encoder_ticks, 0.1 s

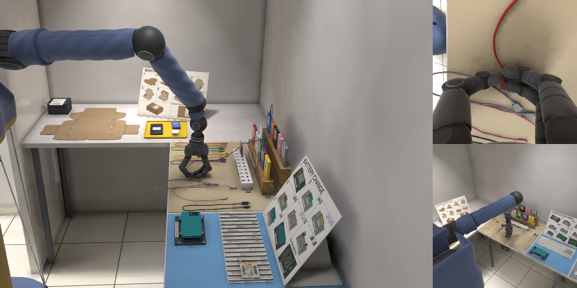R joints 57 109 -106 91 -44 12 146, 183 -945 5, -2 6 -100, 31 -95 -6, 1, tips 0 -15 160, 15 5 160, -15 11 159. Torso joints 849. Base. Camera -1655 -1013 1012, 91 -1 -42, 0 -100 3
2692,3283,842,3079,1552,2186,3714,1,0,-15,160,15,5,160,-15,11,159,849,0,0,2048

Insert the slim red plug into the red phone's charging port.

2693,3283,841,3080,1554,2187,3714,13,0,-19,159,15,17,160,-15,18,160,849,0,0,2048
